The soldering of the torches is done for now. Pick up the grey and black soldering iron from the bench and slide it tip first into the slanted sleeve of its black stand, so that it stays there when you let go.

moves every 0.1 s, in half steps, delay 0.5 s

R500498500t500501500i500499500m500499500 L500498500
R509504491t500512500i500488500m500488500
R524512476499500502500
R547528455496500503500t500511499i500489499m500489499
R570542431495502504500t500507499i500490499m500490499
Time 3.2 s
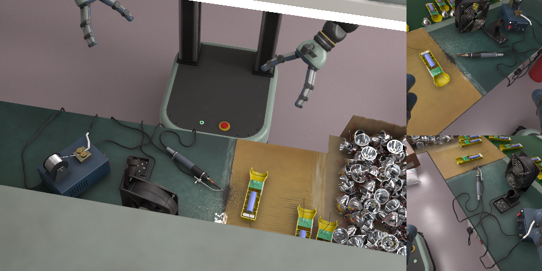C554 R438792551553567448437491423126t500425646i512574647m488574647e423759600 L561808516436565459440491579126t500575645i512426647m488426647e593773565

R589556413493502505500t500506500i500489500m500489500
R598564405492502507500t500506500i500488500m500488500
R600572401492502507500t500506500i500488500m500488500
R601578399492502507500t500507500i500488500m500488500
R598584400492504507500t500508500i500490500m500490500
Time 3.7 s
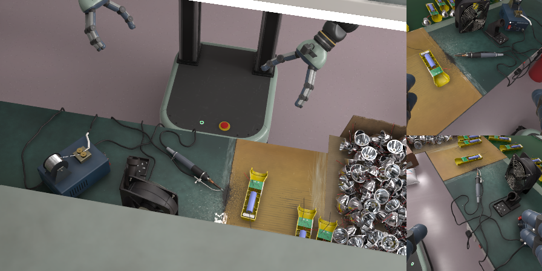C554 R445796545552567447437489423103t500439645i512559647m488559647e429762595 L561808516436565459440491579126t500575645i512426647m488426647e593773565

R594588403489504508500t500509500i500495500m500495500
R591594405488504510500t500509500i500496500m500496500
R586602410488502510500t500509500i500498500m500498500
R580610413488502510500t500501500i500496500m500496500
R573618417488504510500t500512499i500488499m500488499
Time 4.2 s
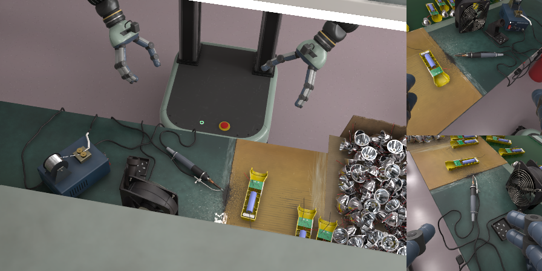C554 R467812523548567443437482425076t500449646i512542647m488542647e447775580 L561808516436565459440491579126t500575645i512426647m488426647e593773565

R561616428489504508500t500505500i500496500m500496500
R547606441491504509500t500514498i500493499m500493499
R531586458t500497500i500506500m500506500
R519564472
R510540485
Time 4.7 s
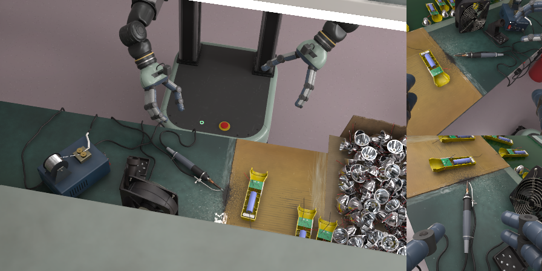C554 R485835503543565437437471428059t500459646i512535646m488535646e464794566 L561808516436565459440491579126t500575645i512426647m488426647e593773565

hold
hold
hold
hold
hold
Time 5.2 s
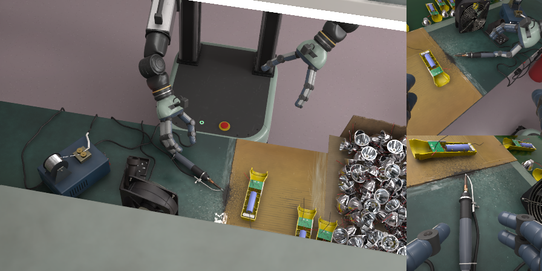C554 R492853494539564434437466430057t500462645i512536646m488536646e472809559 L561808516436565459440491579126t500575645i512426647m488426647e593773565

hold
R498496499
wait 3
R502512496t500505500i500495500m500495500
R506526492
R509542487t500505500
R510548485t500505500i500495500m500495500
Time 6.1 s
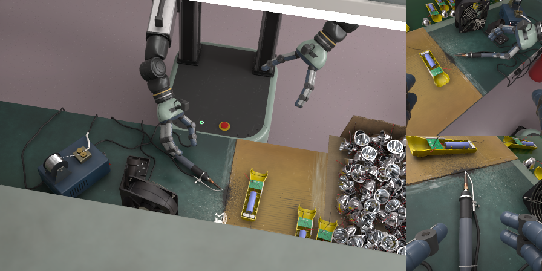C554 R492854493539564434437466430059t500461645i512537646m488537646e472810558 L561808516436565459440491579126t500575645i512426647m488426647e593773565

R509552487t500505500i500496500m500496500
R507546490t500505500i500496500m500496500
R504536493t500505500i500496500m500496500
R502524496t500505500i500496500m500496500
Rt500505500i500496500m500496500
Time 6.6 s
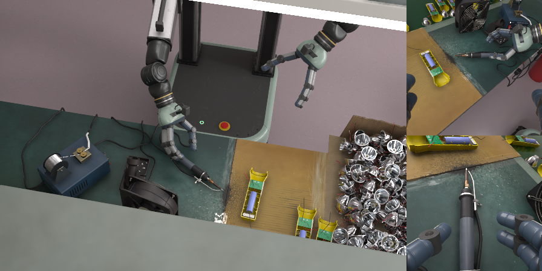C554 R494860491539564434437466430049t500466645i512532646m488532646e472815556 L561808516436565459440491579126t500575645i512426647m488426647e593773565

Rt500505500i500496500m500496500
Rt500505500i500496500m500496500
Rt500504500i500496500m500496500
Rt500504500i500496500m500496500
Rt500504500i500496500m500496500
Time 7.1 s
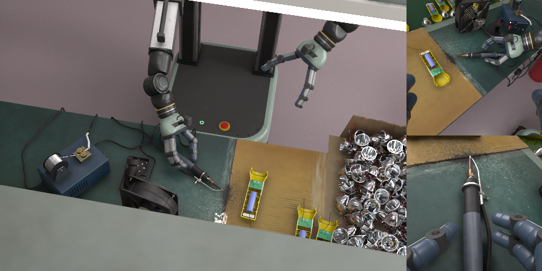C554 R495867490539564434437466430035t500474645i512526646m488526646e473821554 L561808516436565459440491579126t500575645i512426647m488426647e593773565

Rt500504500i500496500m500496500
Rt500504500i500501500m500501500
Rt500504500
Rt500505500
Rt500505500
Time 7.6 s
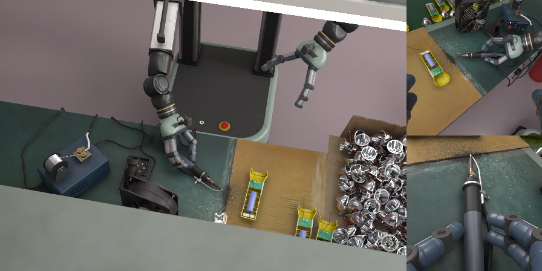C554 R495868490539564434437466430023t500480645i512521646m488521646e473822554 L561808516436565459440491579126t500575645i512426647m488426647e593773565

Rt500505500
Rt500501500
Rt500505497i500496499m500496499
Rt500508496i500493498m500492498
Rt500506497i500495499m500494499
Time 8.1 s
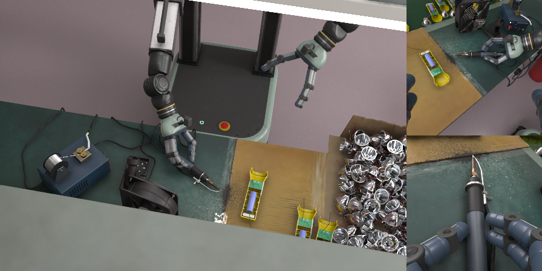C554 R495868490539564434437466430018t500486646i512522646m488522646e473822554 L561808516436565459440491579126t500575645i512426647m488426647e593773565

Rm500494498
R500496500t500505498i500498500m500493498
R499484502m500492498
R496464503t500506498
R493436505505506496500i500499500m500492498
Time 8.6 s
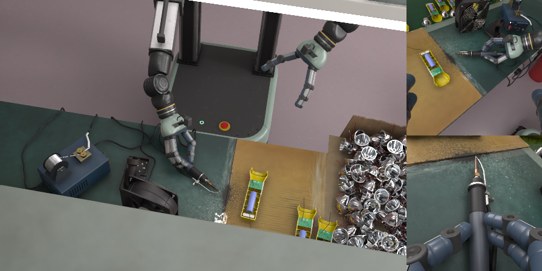C554 R495868490539564434437466430013t500489644i512517645m488522646e473822554 L561808516436565459440491579126t500575645i512426647m488426647e593773565

R485412510509512491500t500507498i500498500
R477396517520522483500t500508497i500497499m500490497
R467392523527532478500t500510496i500496499m500489497
R464402526533540472500t500511495i500495498m500487496
R461418527534542470500t500512494i500494498m500486496
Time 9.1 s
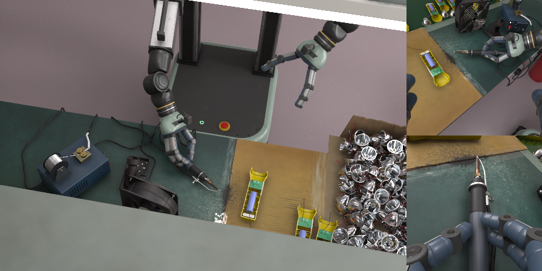C554 R494863490539564434436467431011t500490645i512515645m488521646e473817555 L561808516436565459440491579126t500575645i512426647m488426647e593773565

R462432525536542471500t500512494i500493497
R462440525536542471500t500513494i500492497m500485495
R463448523536542471500
R460452524536542471500
R461458522536542471500
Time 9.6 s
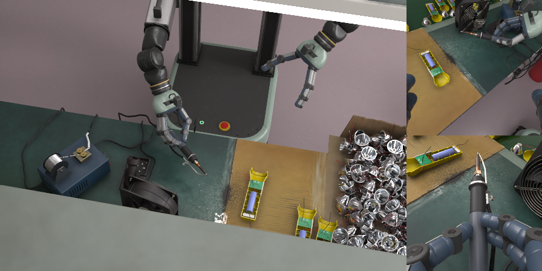C554 R488842495535570438418492444010t500490645i512515645m488521646e470797557 L561808516436565459440491579126t500575645i512426647m488426647e593773565

R461460522536542470500
R461464522536542470500
R462466521536542471500
R462470521536542471500
R460472520536542471500
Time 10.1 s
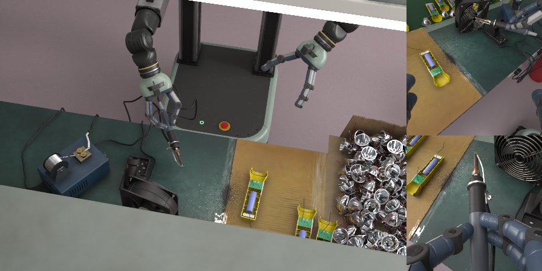C554 R479831501533578448406523474009t500491644i512514645m488521647e464784557 L561808516436565459440491579126t500575645i512426647m488426647e593773565

R461476518536542471500
R459478517536542471500
R460482515536542471500
R461486513536542471500
R464492508532538474500
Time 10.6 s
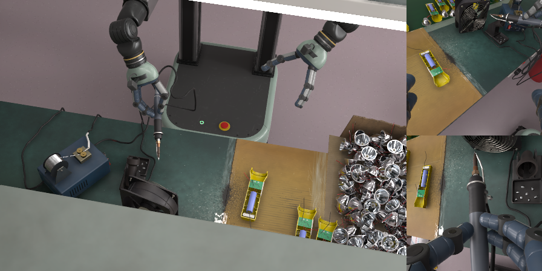C554 R471824506536583459412545514009t500491644i512514645m488521647e455776555 L561808516436565459440491579126t500575645i512426647m488426647e593773565

R470498502527532478500
R478506495520522483500
R482510491515514490500t500511495m500484494
R490508493
hold
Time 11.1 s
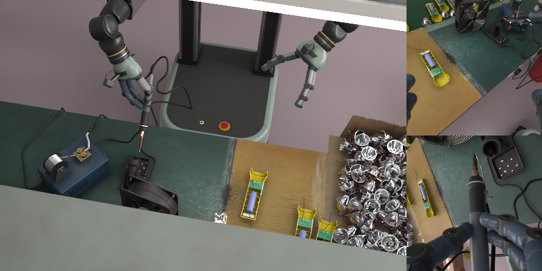C554 R462821509543584468433554552009t500491644i512514645m488521647e445772552 L561808516436565459440491579126t500575645i512426647m488426647e593773565

hold
R500498500
hold
hold
hold
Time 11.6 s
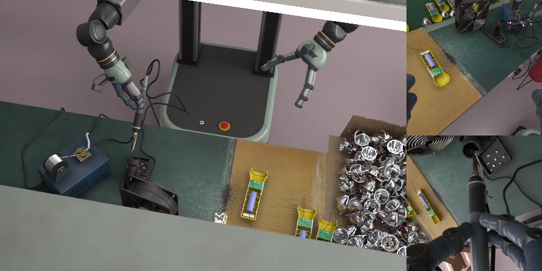C554 R459823508546584472444552564009t500491644i512514645m488521647e440774548 L561808516436565459440491579126t500575645i512426647m488426647e593773565

hold
hold
hold
hold
R500500491501494498500
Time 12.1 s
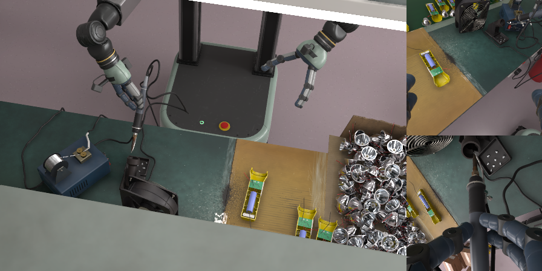C554 R459823508546584472444552564009t500491644i512514645m488521647e440774548 L561808516436565459440491579126t500575645i512426647m488426647e593773565

R499504484504490497500
R498512474505486498500
R497518471505486498500
R495524466m500483493
R495530463
R493534462
R493536462
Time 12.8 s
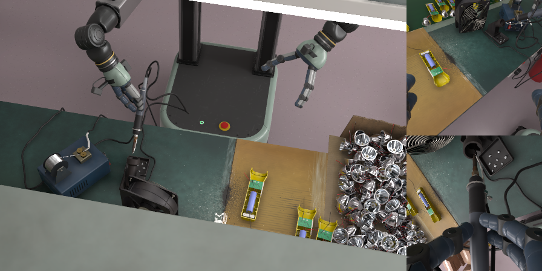C554 R459824505548584475441552562009t500491644i512514645m488521647e438775544 L561808516436565459440491579126t500575645i512426647m488426647e593773565

R492534464
R494530468
R495522475
R496516482
hold
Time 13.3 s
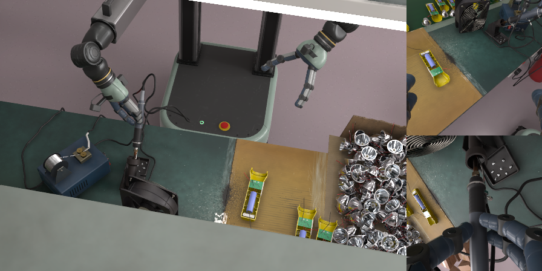C554 R458831497550584479439551560009t500491644i512514645m488520646e436780534 L561808516436565459440491579126t500575645i512426647m488426647e593773565

hold
R500498500t500511496
hold
hold
hold
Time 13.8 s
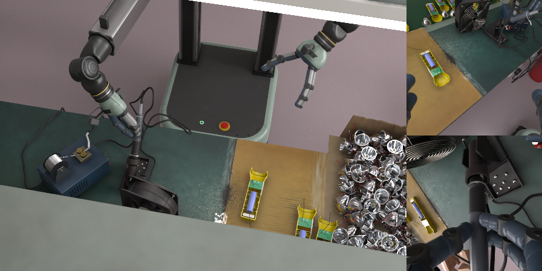C554 R457836492550584478439551560009t500491645i512514645m488520646e435785529 L561808516436565459440491579126t500575645i512426647m488426647e593773565

hold
hold
hold
hold
hold
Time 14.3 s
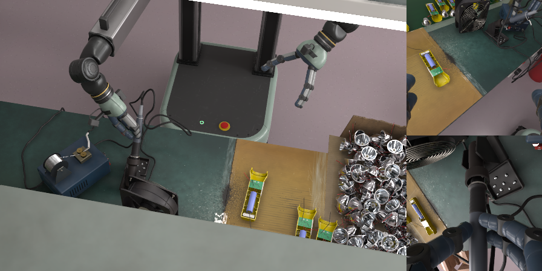C554 R457836492549584478439551560009t500490645i512513645m488520646e435785529 L561808516436565459440491579126t500575645i512426647m488426647e593773565

R500498500496502498500
R501500498495502497500
R499502497495502497500
R498504495
R498504492
R499504493
R499504493
R500504496
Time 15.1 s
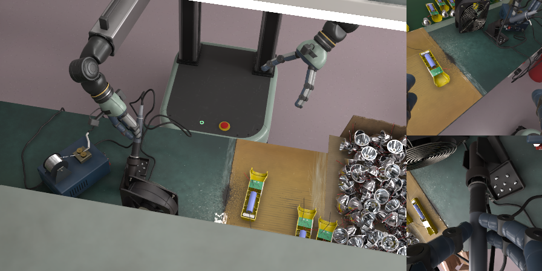C554 R457836492550583476440553560009t500490645i512513645m488520646e435786530 L561808516436565459440491579126t500575645i512426647m488426647e593773565

hold
hold
R501500503
R501496507
R501494507
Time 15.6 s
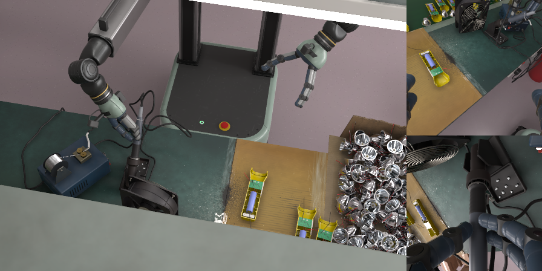C554 R457837491550583476440554559009t500490645i512513644m488520646e434787529 L561808516436565459440491579126t500575645i512426647m488426647e593773565

hold
R500496500
R499502497
R499504493
R499506493
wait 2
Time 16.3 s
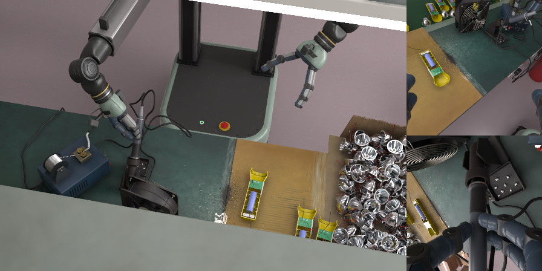C554 R457837492550583475440554559009t500490645i512513644m488520646e435786530 L561808516436565459440491579126t500575645i512426647m488426647e593773565

hold
R502498501
R504492505
R503492506
hold
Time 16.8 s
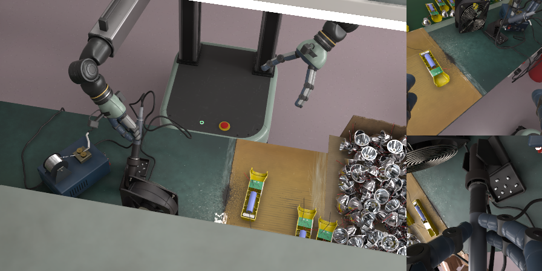C554 R457837491550583476440554559009t500490645i512513644m488520646e434787529 L561808516436565459440491579126t500575645i512426647m488426647e593773565

R500496500t500513495i500495499m500483494
R497502496
R499504493
R498506495
hold
R500504496
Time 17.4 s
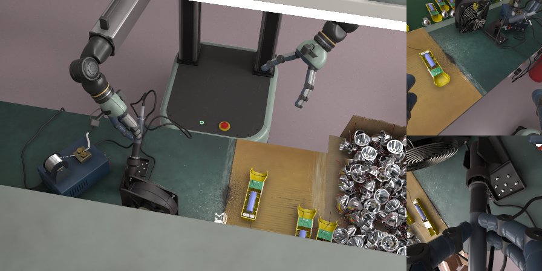C554 R457837491550583475440554559009t500490646i512513644m488519646e435786530 L561808516436565459440491579126t500575645i512426647m488426647e593773565

hold
hold
Rt500506497i500497499m500491497
Rt500501500i500499500m500499500
Rt500498500i500502500m500502500
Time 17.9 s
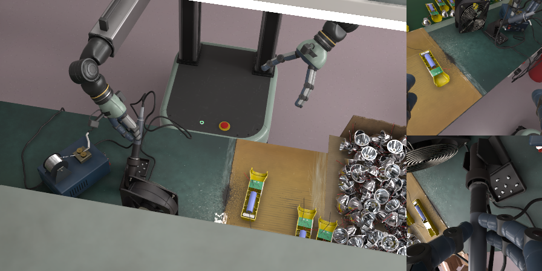C554 R457837491550583475440554559009t500490646i512513645m488519646e435787529 L561808516436565459440491579126t500575645i512426647m488426647e593773565

Rt500496500i500505500m500504500
Rt500484500i500512501m500510500
Rt500474500i500524502m500522500
Rt500469499i500530502m500528500
Ri500521501m500521500
Rt500488499m500508499
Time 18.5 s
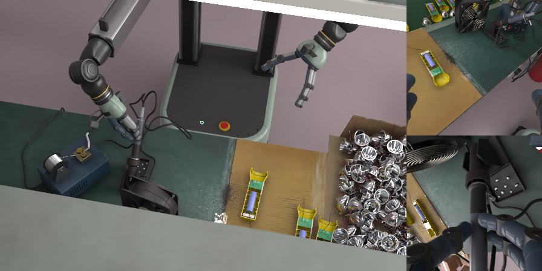C554 R457838490550583476440554559011t500489646i512513644m488521647e435787529 L561808516436565459440491579126t500575645i512426647m488426647e593773565

Rm500498500
Rm500496500
Ri500501500
hold
hold
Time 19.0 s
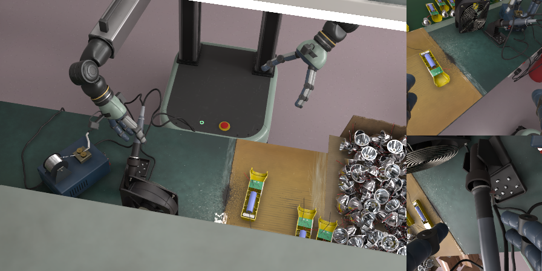C554 R457838490550583476440554559072t500457645i512543647m488549647e435787529 L561808516436565459440491579126t500575645i512426647m488426647e593773565

R496494500
R490486502
R479472505
R468460508
R458444512
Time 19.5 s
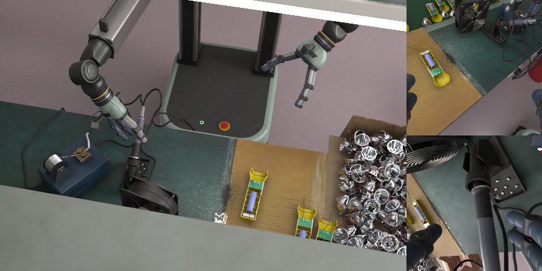C554 R457838490550583476440554559073t500454645i512544647m488545647e435787529 L561808516436565459440491579126t500575645i512426647m488426647e593773565

R448430518
R444420525
R444418529
R452428527
R465444520
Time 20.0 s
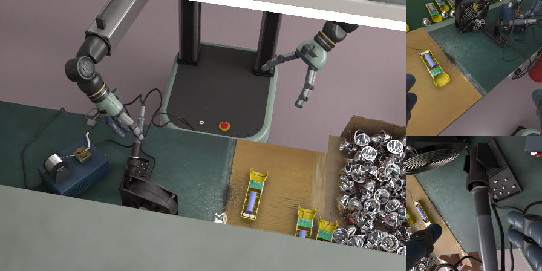C554 R453833491550583475440554559073t500454645i512544647m488545647e431782530 L561808516436565459440491579126t500575645i512426647m488426647e593773565

R479466514
R491482509
hold
hold
hold
